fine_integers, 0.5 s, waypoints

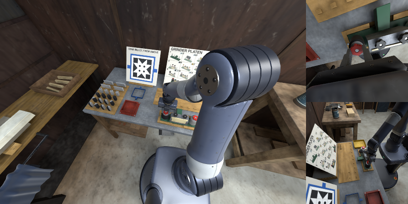R 381 163 96, -1 0 -100, 0 -100 0, 33. Base. Camera 11 170 703, 57 13 -81, 22 -97 0
38099,16282,9552,-31392,2,94,3321,0,0,0

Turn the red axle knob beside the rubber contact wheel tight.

38231,16300,9511,-27376,15498,-9,2333,12,0,-2
